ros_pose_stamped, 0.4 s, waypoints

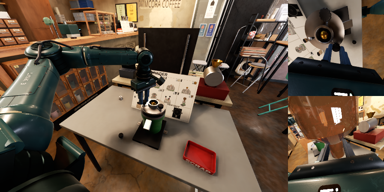R 552 -301 276, 41 91 1, 91 -41 0, 42. L 464 240 221, 0 1 -100, -92 38 0, 24. Base. Head 29 35. Camera 106 43 531, 72 39 -57, 48 -88 0
right_pose: {position: {x: 0.5523, y: -0.3009, z: 0.2762}, orientation: {x: -0.590, y: -0.382, z: -0.597, w: 0.386}}
right_gripper: {position: 0.0417}
left_pose: {position: {x: 0.4645, y: 0.2401, z: 0.2206}, orientation: {x: -0.555, y: 0.832, z: 0.003, w: 0.001}}
left_gripper: {position: 0.0238}
base: {forward: 0.0000, left: 0.0000, turn_left: 0.000}
head: {pan: 0.501, tilt: 0.606}

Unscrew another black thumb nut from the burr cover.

right_pose: {position: {x: 0.5527, y: -0.3019, z: 0.2763}, orientation: {x: -0.591, y: -0.385, z: -0.594, w: 0.386}}
right_gripper: {position: 0.0318}
left_pose: {position: {x: 0.4660, y: 0.2387, z: 0.2211}, orientation: {x: -0.860, y: 0.511, z: 0.003, w: 0.004}}
left_gripper: {position: 0.0149}
base: {forward: -0.0003, left: 0.0002, turn_left: 0.000}
head: {pan: 0.487, tilt: 0.592}
